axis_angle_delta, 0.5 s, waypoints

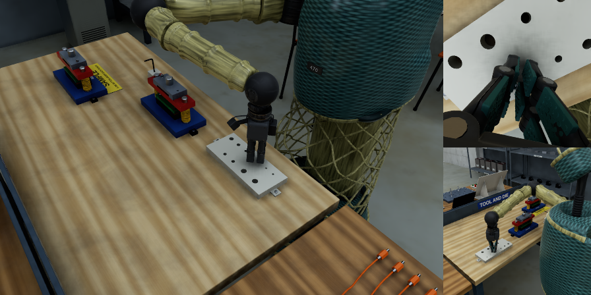R 540 79 866, 0 0 -100, -78 -63 0, 8. Base. Camera 1162 624 1632, -50 -56 -67, -75 66 1

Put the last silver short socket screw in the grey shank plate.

position: 0.1 -1.4 4.0; rotation: -0.49 -0.52 -0.70 0.7; gripper: 0.0
base: 0.0 0.0 0.0
